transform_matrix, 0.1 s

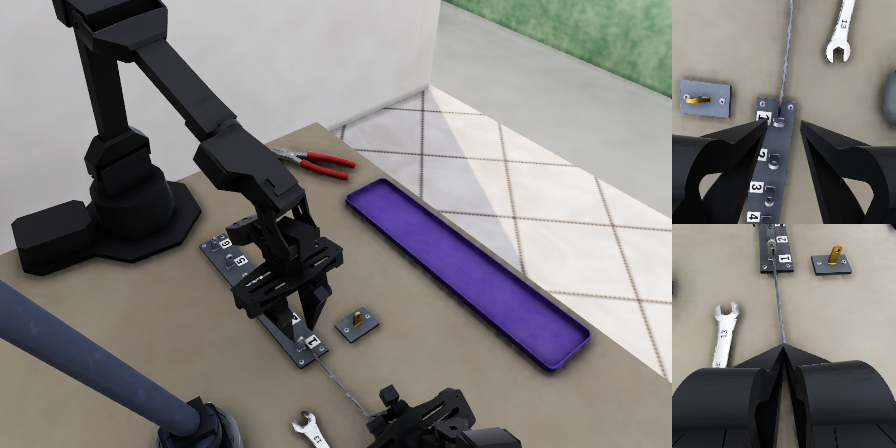R 198 -82 30, 1 66 -75, 100 6 6, 0. L 176 75 59, -3 -17 -98, -98 -19 6, 30. Camera -9 -328 671, 37 62 -69, 86 -52 0
right matrix: -0.090 0.996 0.006 0.198 0.751 0.064 0.657 -0.082 0.654 0.063 -0.754 0.030; gripper: 0.000
left matrix: 0.195 -0.980 -0.027 0.176 -0.967 -0.187 -0.172 0.075 0.164 0.060 -0.985 0.059; gripper: 0.030

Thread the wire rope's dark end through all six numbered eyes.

right matrix: -0.086 0.996 0.007 0.198 0.751 0.060 0.657 -0.081 0.654 0.062 -0.754 0.030
left matrix: 0.195 -0.980 -0.027 0.176 -0.967 -0.187 -0.172 0.076 0.164 0.060 -0.985 0.059
